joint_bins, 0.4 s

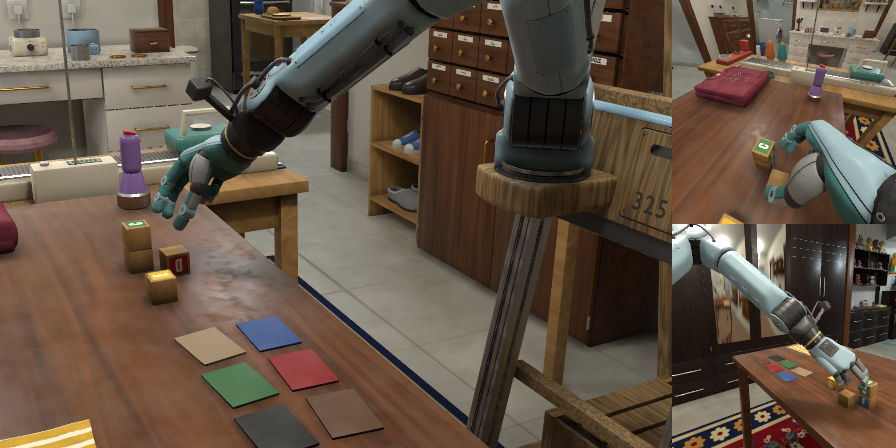R joints -48 53 -69 126 -65 -11 173, 801 -193 88, 54 3 -84, 3 -100 -2, 58, tips 15 10 125, 23 84 126, 6 83 126, -10 40 65, -21 39 59. Torso joints 509. Camera 1096 895 449, -43 -84 -32, -89 45 1

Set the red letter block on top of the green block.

118 178 115 144 208 78 107 160 128 128 128 128 128 128 128 128 128 128 128 129 128 128 129 128
